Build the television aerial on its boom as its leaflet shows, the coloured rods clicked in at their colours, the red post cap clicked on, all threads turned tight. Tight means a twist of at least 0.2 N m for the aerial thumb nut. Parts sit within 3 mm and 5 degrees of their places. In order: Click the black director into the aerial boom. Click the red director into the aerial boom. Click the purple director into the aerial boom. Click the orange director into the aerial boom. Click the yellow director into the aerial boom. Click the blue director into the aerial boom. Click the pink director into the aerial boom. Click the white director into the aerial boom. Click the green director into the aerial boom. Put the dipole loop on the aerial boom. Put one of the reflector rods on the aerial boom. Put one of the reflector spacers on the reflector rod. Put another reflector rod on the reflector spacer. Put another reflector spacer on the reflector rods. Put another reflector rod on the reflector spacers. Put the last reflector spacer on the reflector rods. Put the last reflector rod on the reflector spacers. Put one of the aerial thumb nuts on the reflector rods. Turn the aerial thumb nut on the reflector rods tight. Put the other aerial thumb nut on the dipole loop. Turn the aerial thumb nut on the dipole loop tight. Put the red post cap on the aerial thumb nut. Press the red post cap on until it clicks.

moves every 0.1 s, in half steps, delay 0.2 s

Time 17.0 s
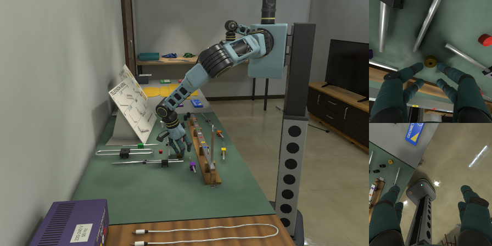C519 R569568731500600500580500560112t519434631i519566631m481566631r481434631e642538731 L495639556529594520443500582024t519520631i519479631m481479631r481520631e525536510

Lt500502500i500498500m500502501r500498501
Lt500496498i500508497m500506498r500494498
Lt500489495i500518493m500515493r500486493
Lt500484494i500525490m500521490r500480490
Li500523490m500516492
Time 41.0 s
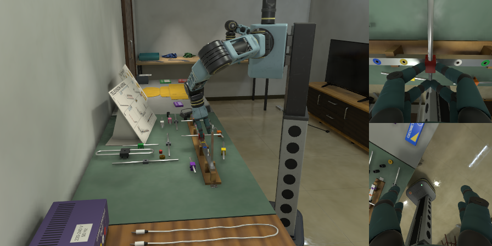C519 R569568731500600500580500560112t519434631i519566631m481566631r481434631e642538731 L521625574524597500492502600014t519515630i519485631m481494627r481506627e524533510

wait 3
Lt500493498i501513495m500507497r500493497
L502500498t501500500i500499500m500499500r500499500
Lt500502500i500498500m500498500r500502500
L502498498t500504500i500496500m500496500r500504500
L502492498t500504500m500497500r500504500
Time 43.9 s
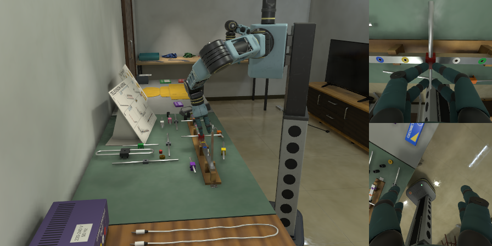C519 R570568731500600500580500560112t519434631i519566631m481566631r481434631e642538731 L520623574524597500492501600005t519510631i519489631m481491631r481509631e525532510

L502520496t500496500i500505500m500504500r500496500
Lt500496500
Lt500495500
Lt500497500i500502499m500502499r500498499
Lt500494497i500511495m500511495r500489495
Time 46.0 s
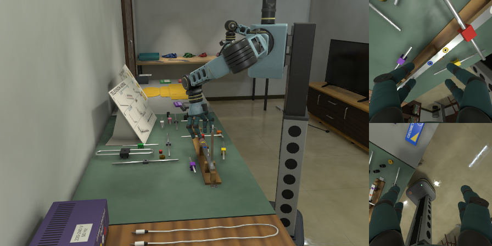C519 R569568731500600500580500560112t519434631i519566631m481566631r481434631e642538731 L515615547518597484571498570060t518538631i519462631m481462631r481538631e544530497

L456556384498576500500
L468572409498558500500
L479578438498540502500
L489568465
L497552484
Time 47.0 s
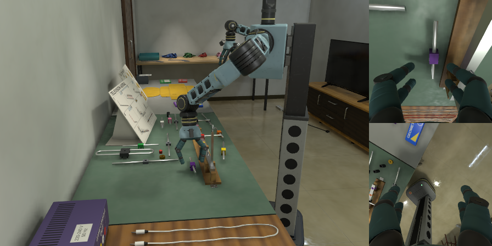C519 R569568731500600500580500560112t519434631i519566631m481566631r481434631e642539731 L504632520505597476599498513060t518538631i519462631m481462631r481538631e549531495

hold
hold
hold
L502500500
L502500502
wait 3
L504510502500502502500t500494500i500506500m500506500r500494500
L504522504t500488500i500512500m500512500r500488500
L506530504500502502500t500488500i500512500m500512500r500488500
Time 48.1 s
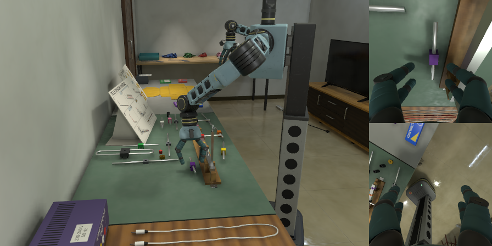C519 R569568731500600500580500560112t519434631i519566631m481566631r481434631e642539731 L504632520505597476599498513060t518538631i519462631m481462631r481538631e548531496

L504530504500502502500t500488500i500512500m500512500r500488500
L504522502t500488500i500512500m500512500r500488500
L502514500t500488500i500513500m500512500r500488500
Lt500498499i500504499m500504499r500496499
Lt500493498i500512496m500512496r500488496
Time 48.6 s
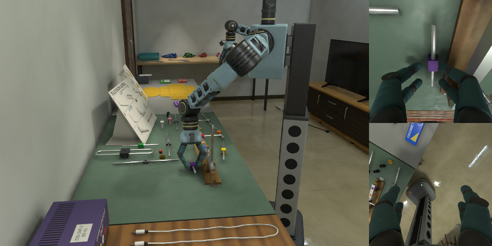C519 R569568731500600500580500560112t519434631i519566631m481566631r481434631e642539731 L504637521504597476599499512028t518521631i519477631m481477631r481523631e545532497

Lt500488495i500519492m500519492r500481492
Lt500484494i500523490m500522490r500478490
Li500522490m500515493r500485493
L502498500t500485494i500523489m500512494r500488494
hold
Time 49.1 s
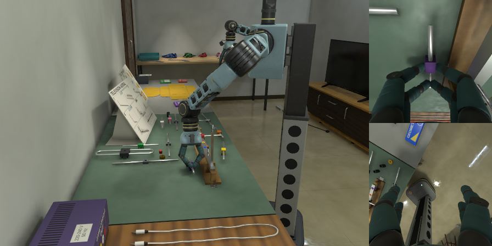C519 R569568731500600500580500560112t519434631i519566631m481566631r481434631e642539731 L504638521503597476599500512014t518515630i519484630m481494627r481506627e545532497

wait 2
L502490500
L502478502
L502458518500490500500
L503444538500478500500
L504436571500466500500
L504434599500456500500
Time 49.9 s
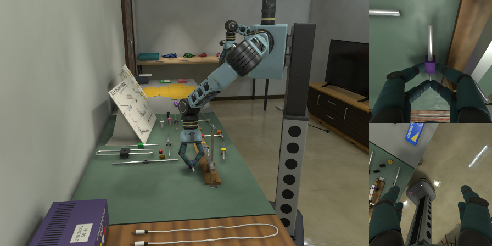C519 R569568731500600500580500560112t519434631i519566631m481566631r481434631e642539731 L504635521503597476599500513014t518515630i519484630m481494627r481506627e546532496

L504438621500452500500
L505444633500450500500
L506452639500452500500
L508458643500454500500
L508462643502454500500
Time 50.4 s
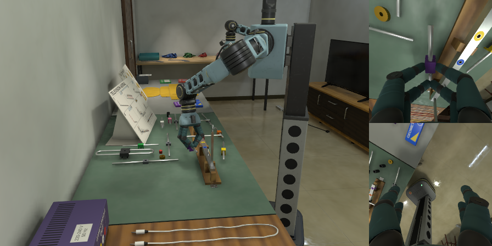C519 R569568731500600500580500560112t519434631i519566631m481566631r481434631e642539731 L505623540509597478592500539014t518515630i519484630m481494627r481506627e540532499

L510466645502454498500
L510470645502456498500
L509474647502456498500
L509476649502458500500e421506602
L511478650502458500500e429506606
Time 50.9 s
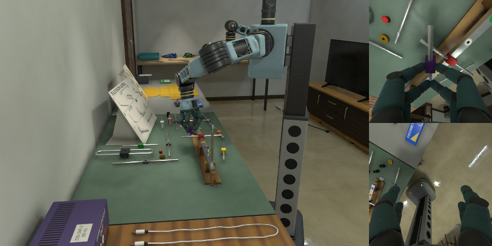C519 R569568731500600500580500560112t519434631i519566631m481566631r481434631e642539731 L506615568516597481576500565014t518515630i519484630m481494627r481506627e523533512

L511482650502458500500e436506613
L511486648502458500500
L511490648502458500500
L511492650502458500500
L511498650502456500500
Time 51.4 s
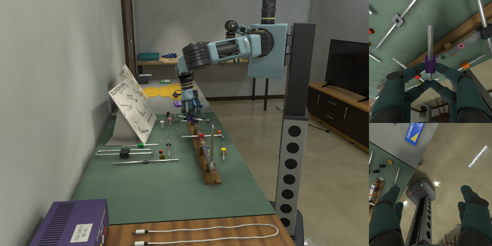C519 R569568731500600500580500560112t519434631i519566631m481566631r481434631e642538731 L508611598520597486554500584014t518515630i519484630m481494627r481506627e509535533

L513500650502456500500
L513506650502456500500
L513510648504456502500
L514518646504454502500
L514526640504454502500
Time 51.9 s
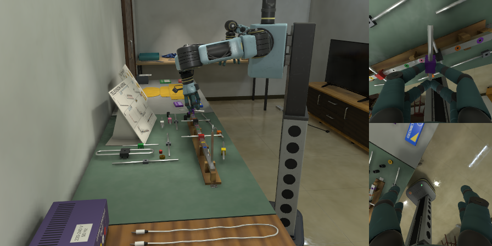C519 R569568731500600500580500560112t519434631i519566631m481566631r481434631e642538731 L511611627524597492528501596014t518515630i519484630m481494627r481506627e504539557

L512536621502456502500
L510542599502460502500
L504542565502472502500
L501538534
L499526512
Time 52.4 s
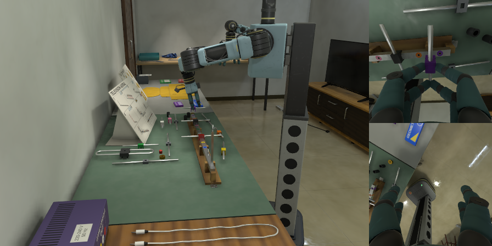C519 R570568731500600500580500560112t519434631i519566631m481566631r481434631e642538731 L514616654525597500499501600014t518515630i519484630m481494627r481506627e508544580

hold
hold
hold
hold
hold
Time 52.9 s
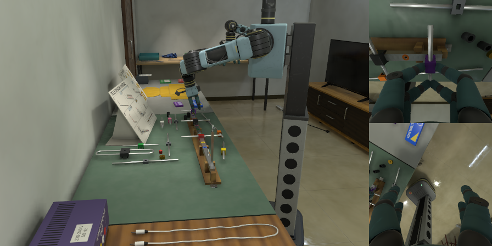C519 R569568731500600500580500560112t519434631i519566631m481566631r481434631e642538731 L514621658524597502492500600014t518515630i519484630m481494627r481506627e510547584

hold
hold
hold
L501498494
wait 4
L500502498500498500500
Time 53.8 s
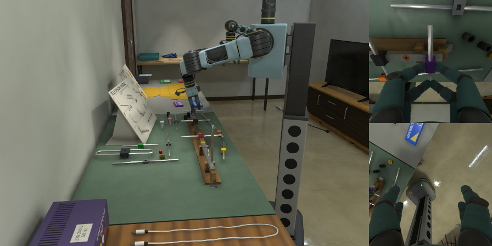C519 R569568731500600500580500560112t519434631i519566631m481566631r481434631e642538731 L514621658524597502492500600014t518515630i519484630m481494627r481506627e510547583

L500506498
L500510498
L502514498
L502516498
L502516498
L500516496
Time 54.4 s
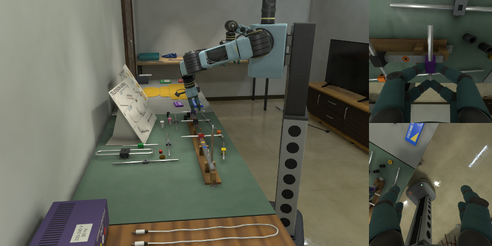C519 R569568731500600500580500560112t519434631i519566631m481566631r481434631e642538731 L514622658524597502491500600014t518515630i519484630m481494627r481506627e510547584

L500516496
L500514496
hold
hold
hold
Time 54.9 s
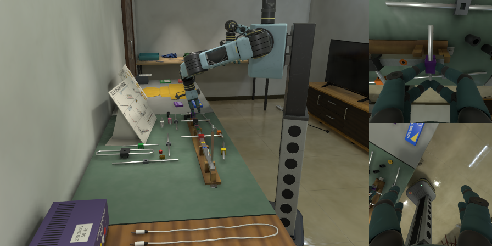C519 R570568731500600500580500560112t519434631i519566631m481566631r481434631e642538731 L514626658524597502491500600014t518515630i519485630m481494627r481506627e511549584

Lt500489496i500518493m500509496r500491496
L500500498t500496499i500506498m500503499r500497499
Lt500501500i500499500m500499500r500501500
L502498498t500503500i500497500m500497500r500503500
L502490496t500504500i500496500m500496500r500504500
L502482496
L500474496t500501500i500499500m500495501r500505501
L502472496t500501500i500499500m500493502r500507502
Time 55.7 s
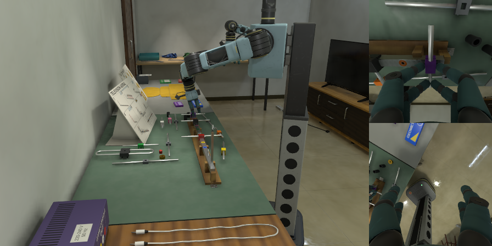C519 R569568731500600500580500560112t519434631i519566631m481566631r481434631e642538731 L514626658524597502491500600020t518518630i519482631m481491627r481509627e511549584

Lm500492503r500508503
L502488498m500493502r500507502
L502494498500500498500t500501501m500495502r500505502
hold
Lm500498501r500502501
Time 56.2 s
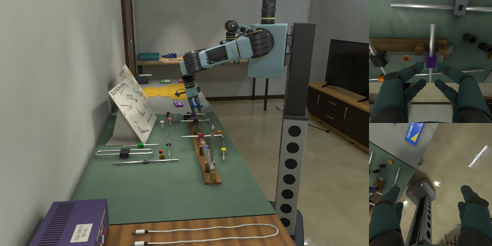C519 R570568731500600500580500560112t519434631i519566631m481566631r481434631e642538731 L514622658524597502491500600024t518520630i519480631m481483630r481517630e510547583

hold
Lt500494499i500504500m500505500r500495500
L500500498m500505500r500495500
Lt500494500i500504500m500505500r500495500
L502502498t500496500i500504500m500505500r500495500
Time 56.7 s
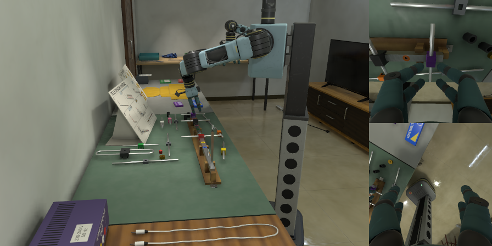C519 R569568731500600500580500560112t519434631i519566631m481566631r481434631e642538731 L514622658525597502491500600021t518518631i519481631m481482631r481518631e510547583

L502502498t500496500i500504500m500505500r500495500
L502502498t500495500i500504500m500505500r500495500
L500504498i500504500m500505500r500495500
L502508498t501496500i500504500m500505500r500495500
L502514498t501495500i500504500m500505500r500495500
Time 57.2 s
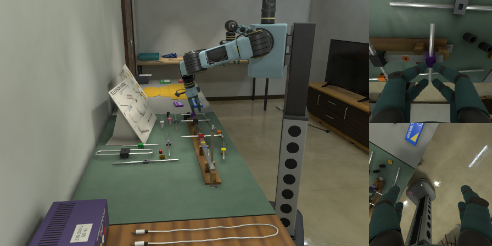C519 R569568731500600500580500560112t519434631i519566631m481566631r481434631e642538731 L514622658525597502491500600008t518511631i519487631m481489631r481511631e510547583

L502518496t501500500i500504500m500505500r500495500
L503520494t500501500i500502500
L503522494t500494498i500508497m500509496r500491496
Lt500488495i500516492m500517490r500483490
Lt500483492i500523488m500523485r500477485
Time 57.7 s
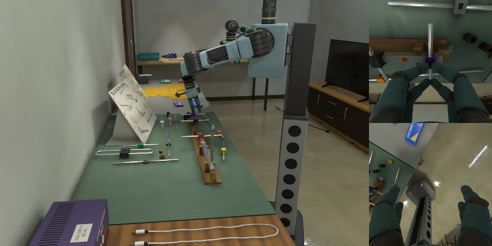C519 R570568731500600500580500560112t519434631i519566631m481566631r481434631e642538731 L514623658524597503491499600003t519509631i519490631m481493632r481507632e510548584

Li500523488m500522486r500478486
hold
hold
L501508494t500487494i500520490m500517489r500483489
L501496492t500502499i500504497m500500497r500500497
L499478488500506498500t500519501i500484501m500480501r500520501
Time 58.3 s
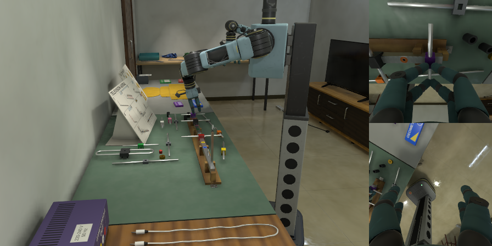C519 R570568731500600500580500560112t519434631i519566631m481566631r481434631e642538731 L514623658523597503491499600003t519508631i519490630m481495631r481505631e511548584

L504458480500516498500t500524501i500477501m500473501r500527501
L518448459500538498500t500521500i500477501
L536454437500560500500i500487500m500486500
L552472414500578500500t500503500
L563488399500588500500
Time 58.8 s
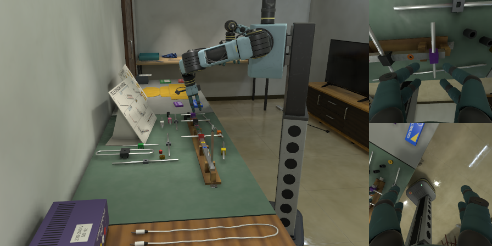C519 R569568731500600500580500560112t519434631i519566631m481566631r481434631e642538731 L515618655524597500503499600046t519532631i519470631m481471631r481529631e509546581

L572504388498594498500
L577512380498596498500
L581520378498598498500e490488449
L581524378498598498500
L578532382498598498500
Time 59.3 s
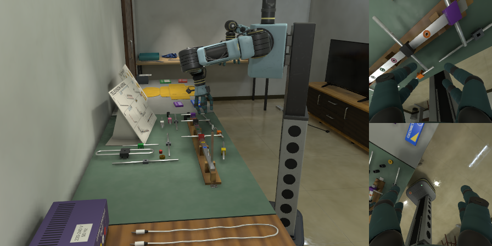C519 R569568731500600500580500560112t519434631i519566631m481566631r481434631e642538731 L527617635520597487558499581050t518533631i519467631m481467631r481533631e505543570

L574540390498596498500
L562552411498584498500
L546558434498568498500
L528554460498544498500
L514544479
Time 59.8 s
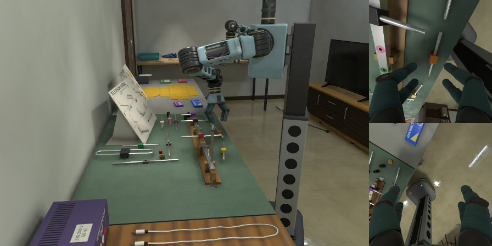C519 R570568731500600500580500560112t519434631i519566631m481566631r481434631e642538731 L540624614508597477595499532050t518533631i519467631m481467631r481533631e504542563

L507528491
hold
hold
hold
hold
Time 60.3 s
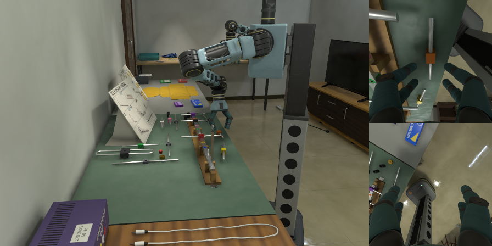C519 R569568731500600500580500560112t519434631i519566631m481566631r481434631e642538731 L543631610506597475598499518050t518533631i519467631m481467631r481533631e505545564

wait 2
L500512500502500502500t500488500i500512500m500512500r500488500
L500524502502502502500
L500534504502502502500t500487500i500512500m500512500r500488500
L500534502502502502500t500488500i500512500m500512500r500488500
L502526500t500494500i500507500m500505500r500495500
Lt500495500i500505500m500505500r500495500
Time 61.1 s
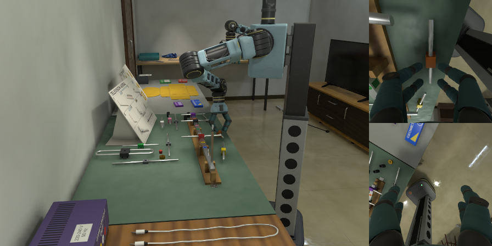C519 R570568731500600500580500560112t519434631i519566631m481566631r481434631e642538731 L542635611505597476599500517025t518520631i519479631m481479631r481521631e506547565

Lt500496498i500505498m500504498r500496498
Lt500490496i500514495m500513495r500487495
L500502498t500485493i500522490m500520491r500480491
Lt500484493i500524489m500519491r500481491
Lt500484493i500525488
